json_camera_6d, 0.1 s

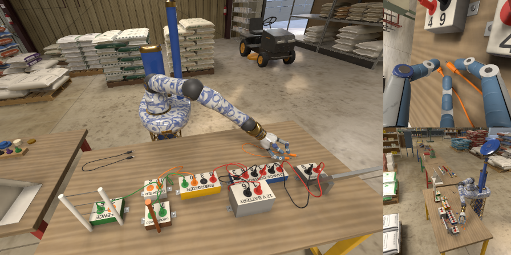R 475 133 889, 79 61 12, -52 54 67, 28, tips 0 -22 147, 19 11 146, -19 11 146. Base. Camera 714, -6 -80 -60
{"arm": {"position": [0.475, 0.133, 0.889], "rotation": [-0.339, 0.586, -0.736, -0.518, 0.537, 0.666], "gripper": 0.028, "thumb": [0.000, -0.022, 0.147], "index": [0.019, 0.011, 0.146], "middle": [-0.019, 0.011, 0.146]}, "base": [0.000, 0.000, 0.000]}

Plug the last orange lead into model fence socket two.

{"arm": {"position": [0.476, 0.135, 0.890], "rotation": [-0.339, 0.585, -0.737, -0.516, 0.540, 0.666], "gripper": 0.028, "thumb": [0.000, -0.022, 0.146], "index": [0.019, 0.011, 0.146], "middle": [-0.019, 0.011, 0.146]}, "base": [0.000, 0.000, 0.000]}
